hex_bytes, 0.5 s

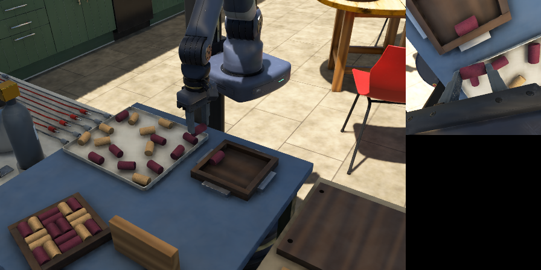R -32 596 938, 0 100 1, -69 0 -72, 47. Base. Camera 692, -2 56 83, 100 3 0

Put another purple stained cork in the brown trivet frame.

C9A8319197EE80A6579DD800800800
